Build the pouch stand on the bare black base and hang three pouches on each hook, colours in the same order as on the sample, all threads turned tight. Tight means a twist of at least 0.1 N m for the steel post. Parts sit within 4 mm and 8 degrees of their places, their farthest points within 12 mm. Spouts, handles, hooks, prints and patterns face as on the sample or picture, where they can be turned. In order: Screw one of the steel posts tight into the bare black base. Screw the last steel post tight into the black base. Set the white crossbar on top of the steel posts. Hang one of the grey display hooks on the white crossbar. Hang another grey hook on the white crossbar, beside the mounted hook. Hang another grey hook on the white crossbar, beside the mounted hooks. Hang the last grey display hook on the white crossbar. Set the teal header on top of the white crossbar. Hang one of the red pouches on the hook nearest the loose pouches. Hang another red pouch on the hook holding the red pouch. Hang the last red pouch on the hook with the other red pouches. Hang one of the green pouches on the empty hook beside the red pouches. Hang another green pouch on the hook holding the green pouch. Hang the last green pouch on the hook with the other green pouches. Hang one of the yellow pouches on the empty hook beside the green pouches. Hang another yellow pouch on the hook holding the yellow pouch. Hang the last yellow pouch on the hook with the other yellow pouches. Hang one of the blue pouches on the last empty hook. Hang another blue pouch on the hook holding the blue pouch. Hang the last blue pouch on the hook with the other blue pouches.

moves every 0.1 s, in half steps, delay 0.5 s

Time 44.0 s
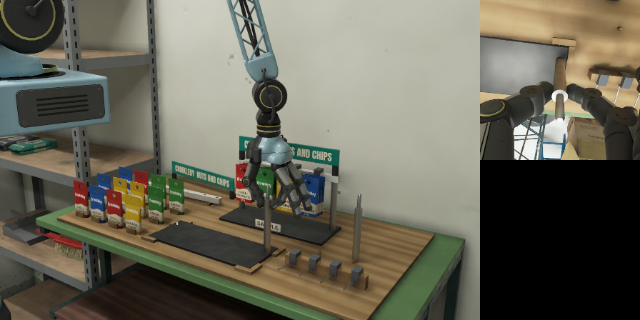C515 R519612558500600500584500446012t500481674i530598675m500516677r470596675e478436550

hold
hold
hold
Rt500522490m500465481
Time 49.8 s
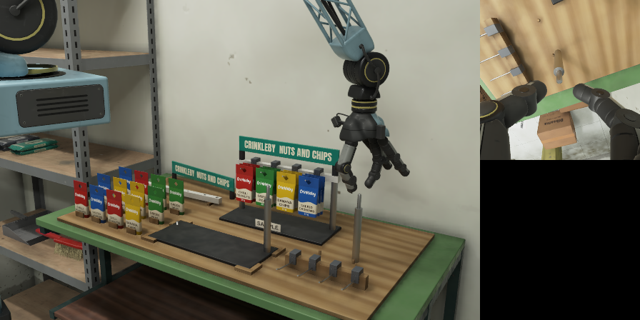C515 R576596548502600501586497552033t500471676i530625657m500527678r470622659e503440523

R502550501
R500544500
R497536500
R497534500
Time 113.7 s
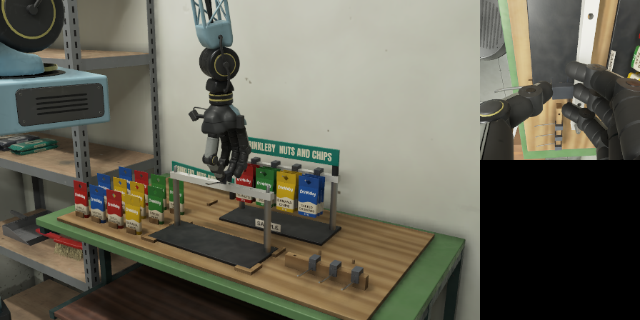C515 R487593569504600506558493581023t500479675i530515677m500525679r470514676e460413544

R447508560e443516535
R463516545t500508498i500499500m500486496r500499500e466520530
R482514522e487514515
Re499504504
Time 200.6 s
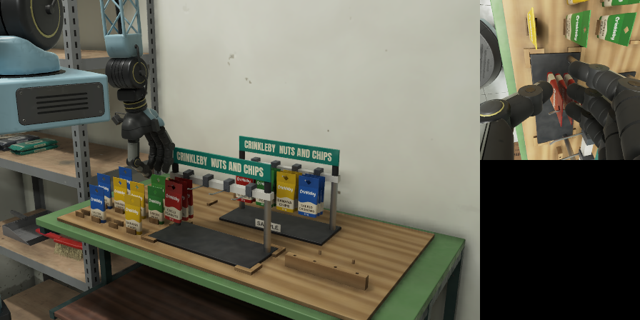C515 R436599593514597520557476578017t500479676i530519678m500519679r470519678e417418566

R519530511
R506510502
hold
hold
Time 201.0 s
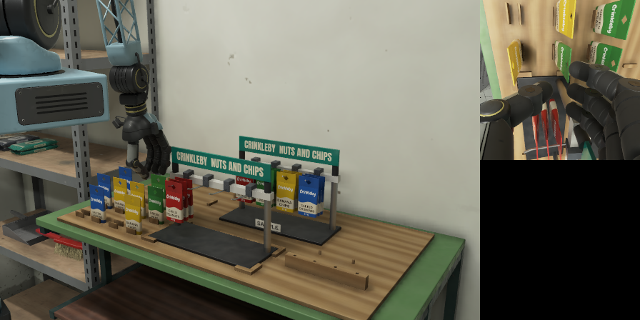C515 R437607609511598516556481581018t500479676i530519678m500519679r470519678e415428573

hold
hold
hold
hold
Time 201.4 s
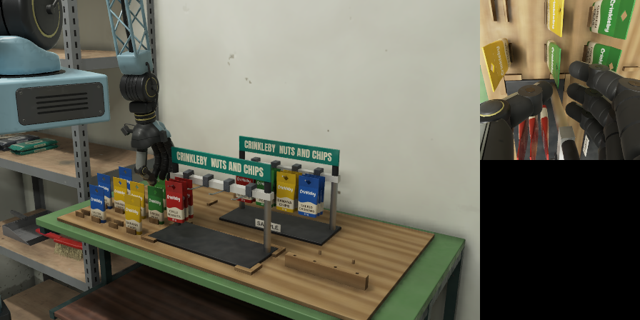C515 R439611611511598516556481581018t500479676i530519678m500519679r470519678e419432575

R500500500
hold
hold
R502506504495500504500
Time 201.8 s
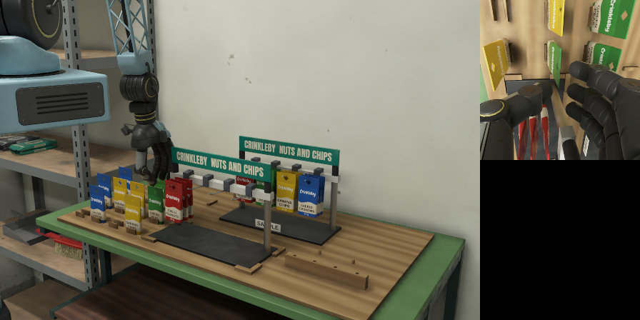C515 R439611611511598516556481581018t500479676i530519678m500519679r470519678e419432575

R504514508488500506500
R505522506488500506500
R502526504494500505500
R502528501498502503500
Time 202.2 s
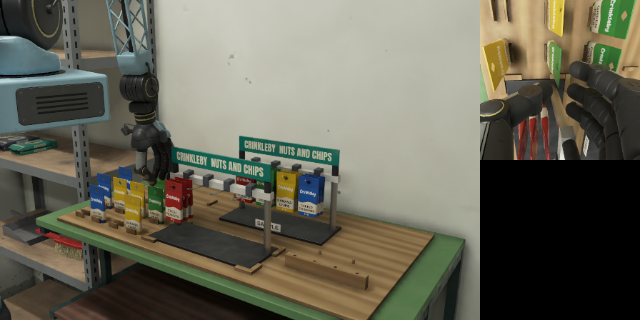C515 R439611611511598516556481581018t500479676i530519678m500519679r470519678e419432575

R501528498
R499520502500500500500
hold
R501500498
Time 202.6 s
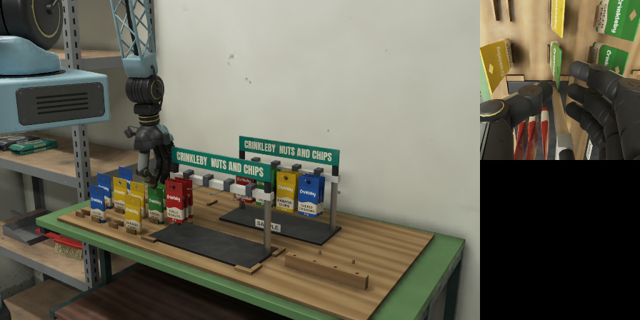C515 R439616612506599509556489582018t500479676i530519678m500519679r470519678e422436577

Rt500501500i500499500m500498500r500499500
Rt500504500i500495500m500494500r500495500
Rt500505500
Rt500505500i500495500m500494499r500495500
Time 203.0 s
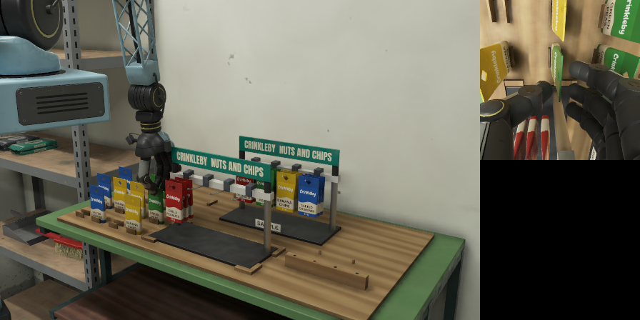C515 R439620612506599509557490582018t500479676i530519678m500519679r470519678e423440579

Rt500505500i500495500m500494499r500494500
Rt500505500i500495500m500494500r500494500
Rt500505500i500495500m500495500r500494500
Rt500505500i500495500r500495500
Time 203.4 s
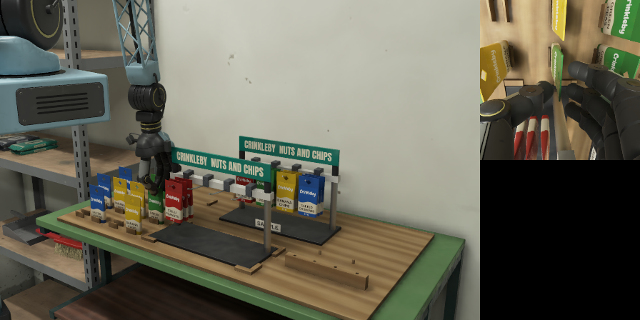C515 R440620612506599509557489582011t500481676i530516678m500515679r470516678e423440579

Rt500501499i500499499m500499499r500499499
Rt500503498i500499499m500497498r500499499
Rt500504498m500496498
Rt500505498i500498499r500498499
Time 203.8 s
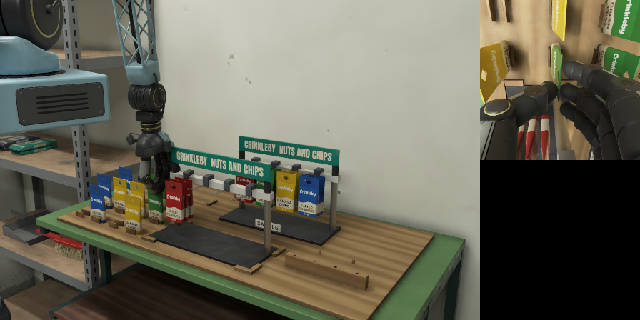C515 R440620612506599509557489582000t500486676i530510678m500509679r470510678e423440579

Rm500496499
hold
Rm500495499
R500498500i500499500
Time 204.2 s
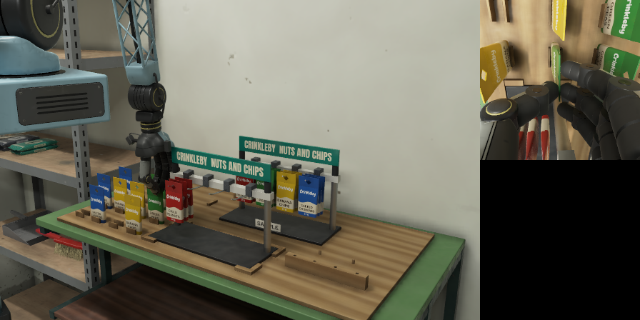C515 R440620612506599509557489582000t500487676i530509678m500509678r470508678e423440579

R498476499
R497450498
R486428492501500498500
R469418485502500497500
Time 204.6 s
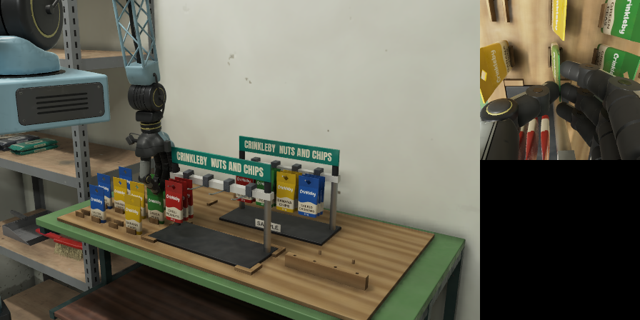C515 R440620612506599509557489582000t500488675i530508677m500509678r470506677e423440579

R457412477504502498500
R456410469505502496500
R474420447505502496500
R493434424505502496500
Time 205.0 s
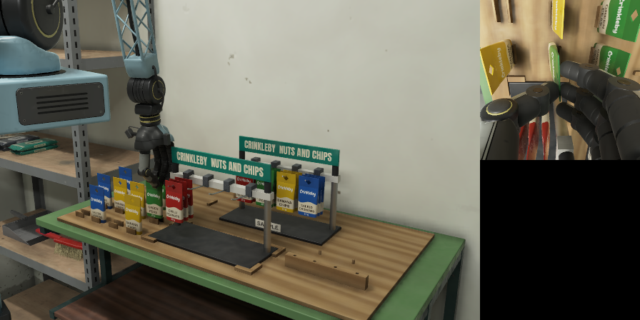C515 R437608611507599510557488582000t500488675i530508677m500509679r470506677e420432575

R518458410503504495500
R537482403503504495500
R548502402505502496500
R557512406505502496500
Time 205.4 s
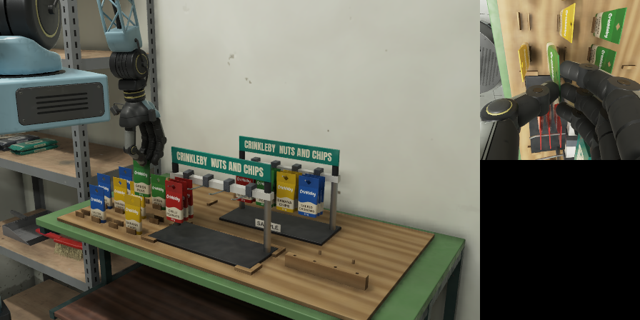C515 R430592604509599513557484580000t500488675i530508677m500509679r470506677e409414563

R566522414505502496500
R570532422504502498500
R575542433502502497500
R579548441503502495500
